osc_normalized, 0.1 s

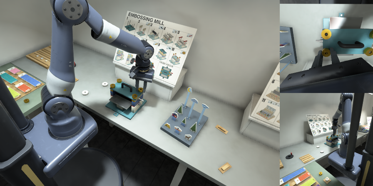R 396 -192 117, 0 1 -100, -30 95 1, 26. Base. Camera -202 -535 702, 65 38 -66, 54 -84 5

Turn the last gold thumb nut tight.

[0.000, 0.000, 0.000, -0.001, -0.001, -0.224, 0.74, 0.000, 0.000, 0.000]
